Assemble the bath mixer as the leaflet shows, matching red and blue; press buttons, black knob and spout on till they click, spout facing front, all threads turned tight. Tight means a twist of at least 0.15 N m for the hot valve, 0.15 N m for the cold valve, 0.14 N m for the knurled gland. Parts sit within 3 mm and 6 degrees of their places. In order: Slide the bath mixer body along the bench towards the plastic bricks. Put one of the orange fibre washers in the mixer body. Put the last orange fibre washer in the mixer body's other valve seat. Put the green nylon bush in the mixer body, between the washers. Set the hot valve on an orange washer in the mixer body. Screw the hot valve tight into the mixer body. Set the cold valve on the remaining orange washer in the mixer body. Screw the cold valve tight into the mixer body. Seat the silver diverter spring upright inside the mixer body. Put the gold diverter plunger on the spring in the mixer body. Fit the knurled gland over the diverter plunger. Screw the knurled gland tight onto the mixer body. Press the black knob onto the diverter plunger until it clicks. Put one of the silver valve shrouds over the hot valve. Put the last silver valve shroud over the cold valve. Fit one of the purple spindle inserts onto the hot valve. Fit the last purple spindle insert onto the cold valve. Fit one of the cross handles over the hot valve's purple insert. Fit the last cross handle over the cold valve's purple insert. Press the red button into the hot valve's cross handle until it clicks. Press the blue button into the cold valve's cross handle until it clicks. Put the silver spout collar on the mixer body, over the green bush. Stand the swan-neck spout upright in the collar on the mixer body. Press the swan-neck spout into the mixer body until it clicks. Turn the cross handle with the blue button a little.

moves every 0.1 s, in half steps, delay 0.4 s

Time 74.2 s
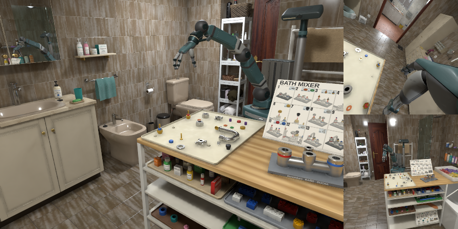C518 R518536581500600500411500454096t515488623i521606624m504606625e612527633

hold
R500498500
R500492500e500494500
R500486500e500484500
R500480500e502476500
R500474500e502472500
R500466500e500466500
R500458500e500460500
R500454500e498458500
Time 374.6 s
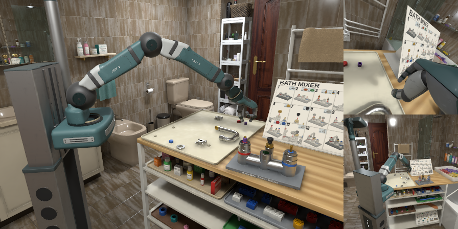C518 R588595517503597523600499491012t515527624i515565625m506544574e481505488

R525526577508500499500
R515528548506500499500
R508522521
hold
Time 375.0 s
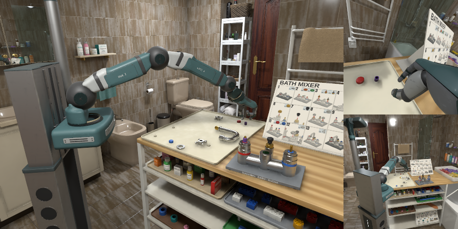C518 R595600538503595530600500491013t515527624i515566625m506544574e486520497

R500502502
hold
hold
hold
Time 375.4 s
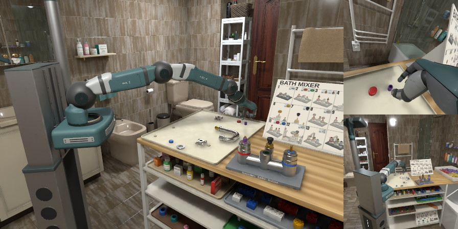C518 R599605549503594534600500491013t515527624i515566625m506544574e488533502

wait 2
R501512512
R504526522500498500500
R502536518
R501532508
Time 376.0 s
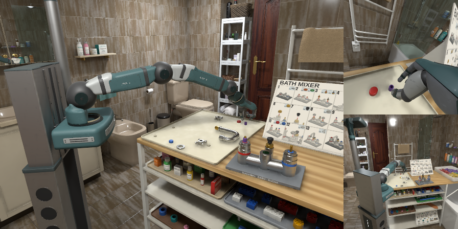C518 R599606550503594534600500491013t515527624i515566625m506544574e488533502

R500518500
R500506500
hold
R500500500500500500500
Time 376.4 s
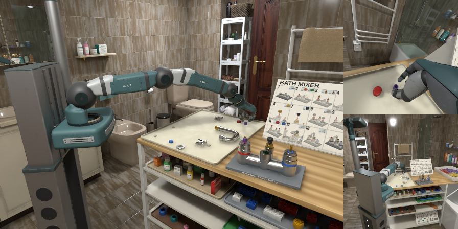C518 R599610553502594534600500493013t515527624i515566625m506544574e489540503

Rt500504500i500495500
hold
Rt500504500i500495500
Rt500504500i501495500
Ri501495500
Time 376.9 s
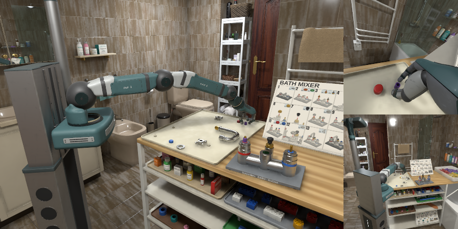C518 R599613553502594535600500493013t515527624i515566625m506544574e489542503

Rt499504500i500495500
Rt499500500i500499500
Rt501505499i501494498m500500499
Rt502511496i502489495m500500497
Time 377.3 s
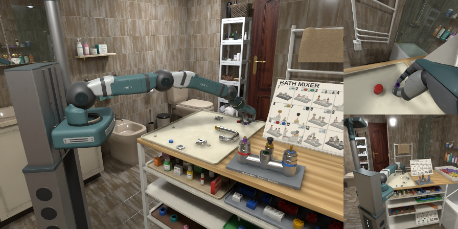C518 R599613553502594534600500493006t515531624i516561626m506544574e489542503

Rt502514495i502487495
Rm500500497
Rt502514496i502487496m500500497
Rm500500497
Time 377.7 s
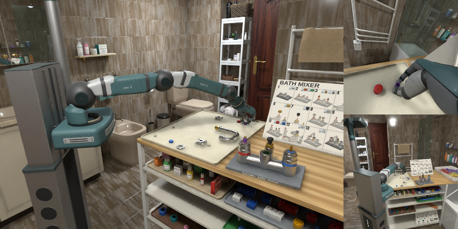C518 R599613553502594535600500493003t515532624i516558626m506544574e489542503

Rm500500497
hold
R500496498m500500497
R499478490
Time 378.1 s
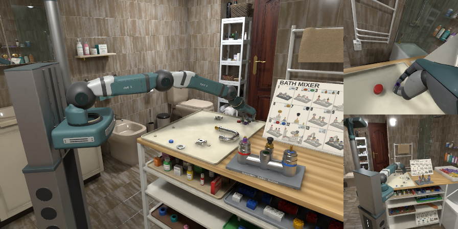C518 R599613553502594534600500493001t515534624i516557625m506544570e489542503

R501458474500504500500
R500454442500508500500m500500497
R499464411500512500500
R500470398500514500500
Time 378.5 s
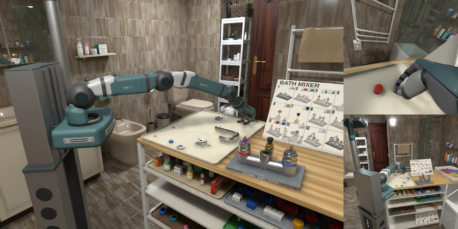C518 R599612553502594534600500493001t515534624i516557626m506544567e489542503

R500472394500514500500
R501474392500514502500
R501474392500514502500
R501474392500516502500
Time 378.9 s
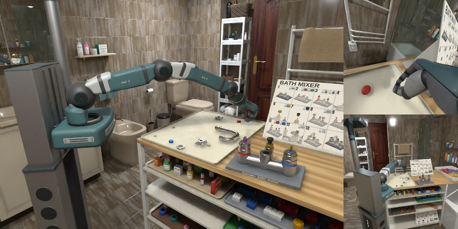C518 R599605542505594535599500487001t515534624i516557626m506544564e488528499

R499474389500516500500
R499476389500516500500
R501476392498514500500
R501474392498516502500
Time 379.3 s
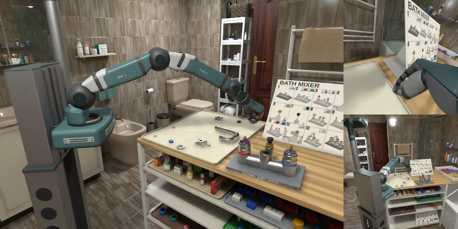C518 R599599520508594534597500477001t515534624i516557626m506544563e486517489

R501474390500516502500
R499474389500516500500
R501474390500516500500
R501474390500516500500
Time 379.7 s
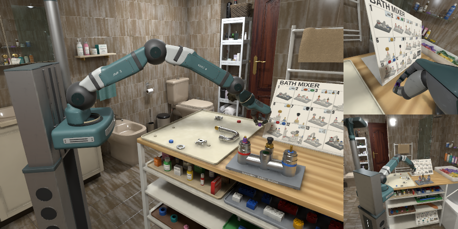C518 R599594498512594533594500466001t515534624i516557626m506544563e484509480

R499474389500516500500
R499474389500516500500
R499474391500516500500
R501474392500516500500
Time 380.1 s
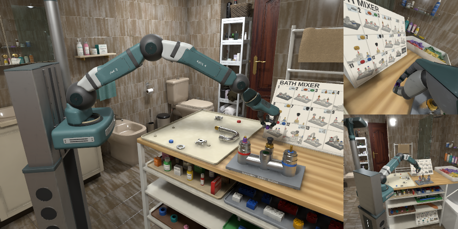C518 R599588476516594531589500455001t515534624i516557626m506544563e482506472

R501474392500514500500
R500476394500514500500
R500482401500514500500
R499500432500510500500
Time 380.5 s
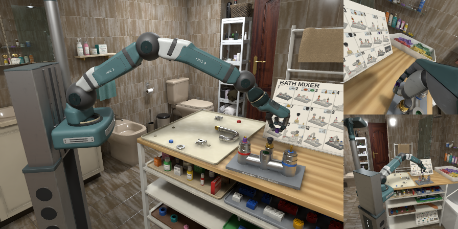C518 R599583453519594529584500445001t515534624i516557626m506544563e481504463

R498514462
R499514486
hold
hold
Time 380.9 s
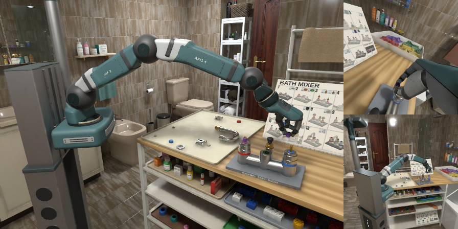C518 R599578432522594527577500436001t515534624i516557626m506544563e481507455

R498500498500500500500
hold
hold
hold
